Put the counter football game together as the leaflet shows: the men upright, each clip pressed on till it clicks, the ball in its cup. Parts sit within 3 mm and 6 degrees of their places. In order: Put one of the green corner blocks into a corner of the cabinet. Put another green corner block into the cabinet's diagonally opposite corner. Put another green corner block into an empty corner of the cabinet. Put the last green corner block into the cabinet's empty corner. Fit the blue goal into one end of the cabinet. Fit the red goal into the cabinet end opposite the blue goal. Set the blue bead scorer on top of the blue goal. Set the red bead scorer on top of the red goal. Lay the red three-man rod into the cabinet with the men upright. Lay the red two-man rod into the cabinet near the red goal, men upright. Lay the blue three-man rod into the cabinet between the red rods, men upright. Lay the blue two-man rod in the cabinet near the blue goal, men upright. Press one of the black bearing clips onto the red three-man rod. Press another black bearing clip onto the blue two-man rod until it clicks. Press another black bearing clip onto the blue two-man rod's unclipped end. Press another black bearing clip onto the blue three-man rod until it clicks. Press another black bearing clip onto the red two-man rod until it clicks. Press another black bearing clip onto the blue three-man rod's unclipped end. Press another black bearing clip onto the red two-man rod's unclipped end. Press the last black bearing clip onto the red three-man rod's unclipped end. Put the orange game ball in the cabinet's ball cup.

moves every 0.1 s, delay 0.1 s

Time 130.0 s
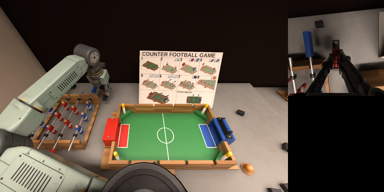C546 R445616372502598522600501490012e412575276 E500546

R514482442498497499500
R517481441498497500500
R520481441499497500500e498494460
R521482444499497499500e500496464
R522485446498497499500
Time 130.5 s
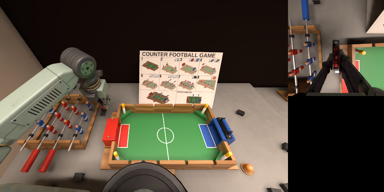C546 R453606340500598522600501496012e409571252 E500546

R521489451498498499500
R516499464499498499500
R510507479
R505507491
hold
